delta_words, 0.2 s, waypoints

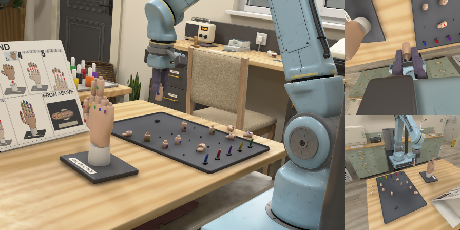R -14 263 1197, 0 100 1, 68 -1 73, 17. Base. Camera 466, 3 27 96, 100 -10 0

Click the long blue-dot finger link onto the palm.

R left 47 up 27 near 37 cw 13 close 17 B500500500
